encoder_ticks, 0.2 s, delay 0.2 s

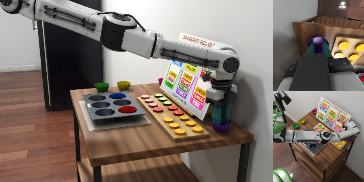R joints 30 73 -85 28 -100 73 -122, 997 -111 36, 8 4 -100, -85 -51 -9, 28. Torso joints 519. Base. Camera 699 -1043 442, 1 95 -31, 100 -1 0
2385,2881,1080,2367,914,2879,655,28,519,0,0,2048

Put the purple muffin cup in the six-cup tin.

2480,2917,1058,2579,907,2936,773,32,519,0,0,2048
